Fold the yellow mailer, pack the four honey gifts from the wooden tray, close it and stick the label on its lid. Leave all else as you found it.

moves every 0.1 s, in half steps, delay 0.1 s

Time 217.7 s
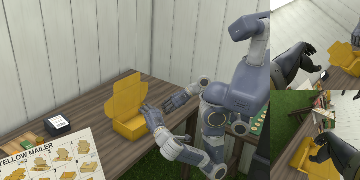C530 R549727590455579542432499427055t515512624i521582625m504582625r487582622l472585609e640734564 L514690517460554574508583444055t515488625i521418625m504418625r487418622l473416609e585734487

hold
L504498496
L506496494
R502500498
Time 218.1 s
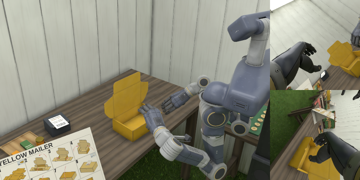C530 R549727590455579542432499427055t515512624i521582625m504582625r487582622l472585609e640734564 L514690516460554574508583444055t515488625i521418625m504418625r487418622l473416609e585734487

hold
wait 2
Lt500502500i500498501m500502499
Lt499508500i498491501m500516493r500508498l500503500
Lt500516500i496483500m501529477r501527486l503522497
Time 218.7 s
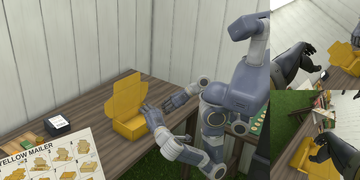C530 R549727590455579541432499427055t515512624i521582625m504582625r487582622l472585609e640734564 L515689516460554574508583444055t515488625i521417625m504419625r487418622l473416609e585734487

Lt500520499i495481498m502533463r502540462l506542479
Lt500516498i496486497m502521463r502529455l505538461
Lr501512463l502520457
Lm500502490l500503474
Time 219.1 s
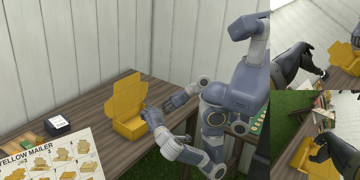C530 R549727590455579541432499427055t515512624i521582625m504582625r487582622l472585609e640734564 L515689516460554574508583444068t515509624i516396624m506455587r489459585l478458587e585734487

Lm500500495r501500494l501500492
Lm500499496r501500498l501500498
Rt500498501i500502501m500498500 Ll501500498
Rt500492501i498509501m500485493r500490497l501497501 Lr500500499
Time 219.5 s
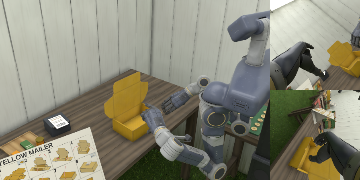C530 R549727590455579541432499427055t515512624i521582625m504582625r487582622l472585609e640734564 L515689516460554574508583444072t515512623i515394623m506457576r490460567l479462562e585734487

Rt500484500i496517500m501468477r501469483l503481498
Rt500480499i495519498m501467459r502461464l506459481
Rt500484498i498514498m499480461r503472454l505461461
Ri497506498m501493479r502489467l504479456
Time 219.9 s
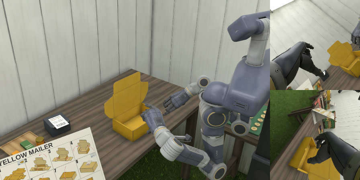C530 R549727590455579541432499427063t515496625i518599626m505550600r488550603l475560605e640734564 L515689516460554574508583444072t515512623i515394623m506456575r490460566l479461560e585734487

Rm501498493l501495474
Rm501500496
Rr500501496l500501496
Ri500502499l500501497 B502501501
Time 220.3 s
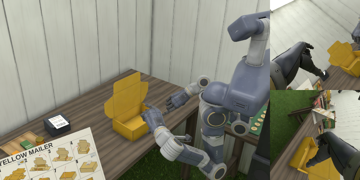C530 R549727590455579541432499427070t515488623i515603624m506543577r490539570l479538563e640734564 L515689516460554574508583444072t515512623i515394623m506456575r490460566l479461560e585734487

Rm500500499r500500498l500500498 B507505502
Rr500500499 B514511504
B521517506
B528522508
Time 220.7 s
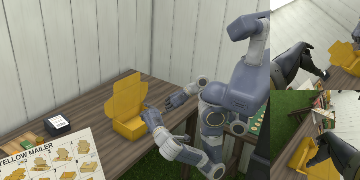C530 R546727590454579541432499427069t515488623i515601625m506544574r490540566l479539560e636734565 L512689516459553574508583444072t515512623i515394623m506456575r490460566l479461560e581734487

B534526510
B539530511
B543534512
B547537514
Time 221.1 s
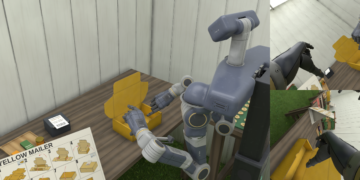C530 R525727588453579540434499425069t515488623i515601625m506544574r490540566l479539560e616734565 L493689512457554573510583445072t515512623i515394623m506456575r490460566l479461560e564734486

B550539515
B552541515
B553542516
B553543516
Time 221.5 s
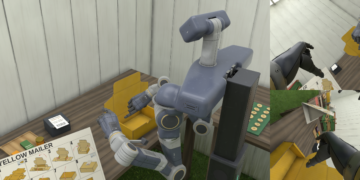C530 R494727583451579538438499422069t515488623i515601625m506544574r490540566l479539560e586734565 L465689507454554571512583445072t515512623i515394623m506456575r490460566l479461560e537734484

B553542516
B552541515
B550539515
B546537514
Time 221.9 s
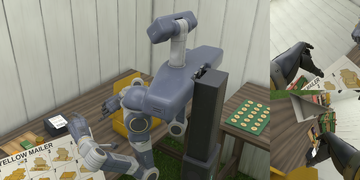C530 R460727577450579535442499419069t515488623i515601625m506544574r490540566l479539560e553734563 L435690499450554568515583446072t515512623i515394623m506456575r490460566l479461560e508734479

B542533512
R506498500 B537529511
B532525509
B526521508
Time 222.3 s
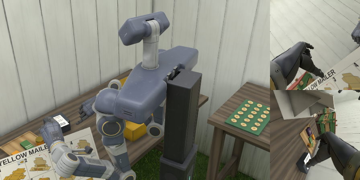C530 R433728570449579533445499417069t515488623i515601625m506544574r490540566l479539560e527734560 L411690491448554566517583447072t515512623i515394623m506456575r490460566l479461560e486734475

B520515506
B513510504
B506505502
hold
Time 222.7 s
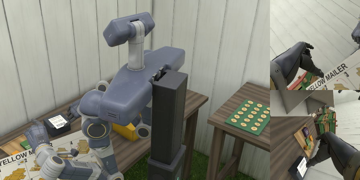C530 R420728567448579532446499416069t515488623i515601625m506544574r490540566l479539560e515734559 L400690487447554565518583447072t515512623i515394623m506456575r490460566l479461560e475734473

hold
hold
hold
hold
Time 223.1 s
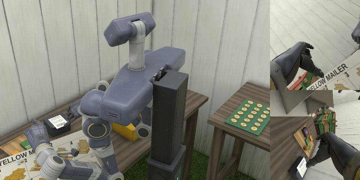C530 R421727567448579532446499416069t515488623i515601625m506544574r490540566l479539560e514734559 L401689487446553565518583447072t515512623i515394623m506456575r490460566l479461560e474734472

hold
hold
hold
hold
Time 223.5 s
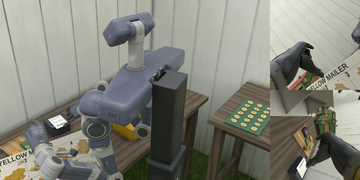C530 R420728567448579532446499416069t515488623i515601625m506544574r490540566l479539560e514734558 L400690487447554565518583447072t515512623i515394623m506456575r490460566l479461560e474734472

hold
hold
hold
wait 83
R496500496t500501500i499500500
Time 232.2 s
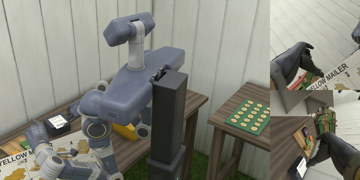C530 R420727567448579532446499416069t515488623i515601625m506544574r490540566l479539560e514734558 L400689487446554565518583447072t515512623i515394623m506456575r490460566l479461560e474734472

R466510474494502496500t500509501i500492500
R431522452491506489500i500491500
R416526441489508487500t500508501i500497500
R416528439489506489500t500506501i500498500
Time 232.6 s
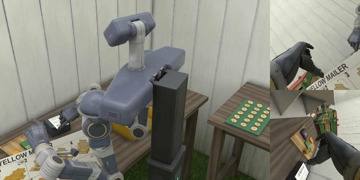C530 R410731560453583530444498417057t515496624i515593626m506544574r490540566l479539560e507734557 L400689488446554565518583447072t515512623i515394623m506456575r490460566l479461560e474734472

R416530439489506489500t500505501i500496501
R418530441489506489500t500514501i500485500m500500498r500500498l500501498 L504498500
R420530441489506489500t500501500i500499500m500500499r499500500l500501500
R423538443489506491500t501512500i501490500m500500498r500500498l500500499e444474472
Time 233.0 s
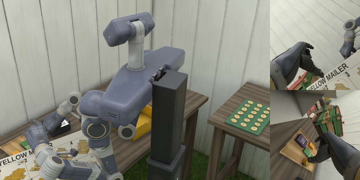C530 R392738546463589524440497420042t515507625i515584626m506544573r490540565l479539559e492730552 L400689487446554565518583447072t515512623i515394623m506456575r490460566l479461560e474734472

R441560458490504493500t500495499i500508499m500500501r500500501l500500501e467482480
R464576474494504496500
R485558489
R498526498498500502500
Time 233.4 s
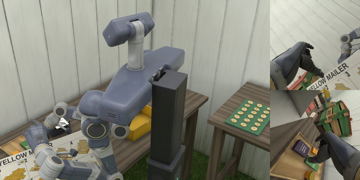C530 R380752537469593521437496423048t515504625i515591625m506544574r490540566l478539559e484726548 L400690487446554565518583447072t515512623i515394623m506456575r490460566l479461560e474734472

R504508502
hold
hold
hold
hold
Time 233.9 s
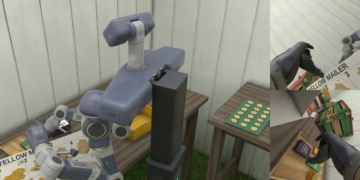C530 R380754537468593520437495422050t515502624i515592625m506544574r490540566l478539560e484726548 L400690487446554565518583447072t515512623i515394623m506456575r490460566l479461560e474734472

hold
R502498502
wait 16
R502528500
R500558498
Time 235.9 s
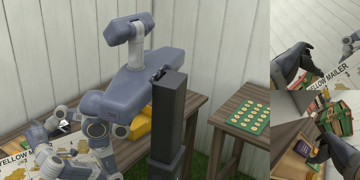C530 R380754537468592520437495422051t515502624i515592625m506544574r490540566l478539560e484726549 L400690487446554565518583447072t515512623i515394623m506456575r490460566l479461560e474734472

R500562500
R502550500
R504536500
R504522500
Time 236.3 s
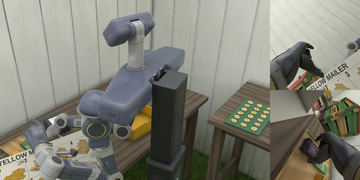C530 R379767537468593520437495422051t515502624i515592625m506544574r490540566l478539560e486727550 L400690487446554565518583447072t515512623i515394623m506456575r490460566l479461560e474734472

R502510500
hold
hold
Rt500504500i500495500
Rt500505500i500494500
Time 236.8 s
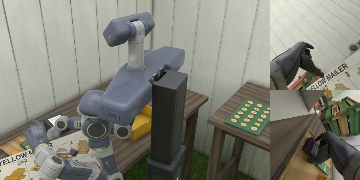C530 R379769537468593520437495422051t515502624i515592625m506544574r490540566l478539560e487728550 L400690487446554565518583447072t515512623i515394623m506456575r490460566l479461560e474734472

Ri500494500
Rt500504500i500494500
Rt500504500i500494500
Rt500504500i500495500
